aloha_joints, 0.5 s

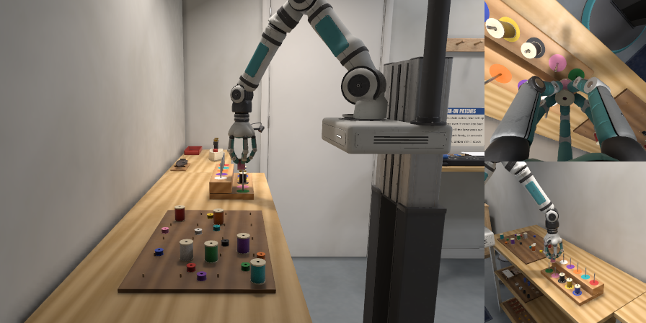R joints 33 29 118 1 33 -105, 445 -246 144, 0 1 -100, 32 95 1, 26, tips 0 -20 146, 19 -6 146, 12 17 146, -13 17 147, -20 -6 146. Torso joints 808. Base. Camera 455 1190 396, -1 -98 -18, -100 1 1
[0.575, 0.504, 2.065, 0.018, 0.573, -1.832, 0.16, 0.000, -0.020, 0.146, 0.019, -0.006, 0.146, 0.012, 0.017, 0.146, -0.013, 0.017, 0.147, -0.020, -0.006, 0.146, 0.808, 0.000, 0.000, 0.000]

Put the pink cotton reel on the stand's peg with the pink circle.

[0.636, 0.544, 2.020, -0.006, 0.581, -1.882, 0.07, 0.000, -0.008, 0.140, 0.008, -0.001, 0.140, 0.003, 0.004, 0.138, -0.004, 0.002, 0.138, -0.007, -0.002, 0.139, 0.808, 0.000, 0.000, 0.000]
